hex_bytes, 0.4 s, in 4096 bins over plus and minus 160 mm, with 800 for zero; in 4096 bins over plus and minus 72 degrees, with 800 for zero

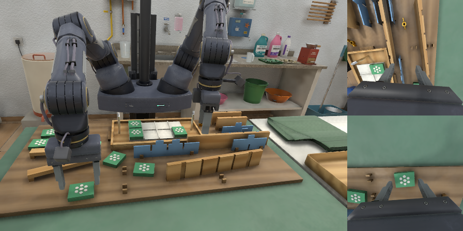R -205 398 413, 0 100 0, -96 0 -28, 70. L 117 310 592, 0 100 0, 2 0 -100, 58. Base. Camera 452, 3 43 90, 100 -7 0

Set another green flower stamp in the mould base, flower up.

8177FA8918008008005E18008008008008008007A0800800800
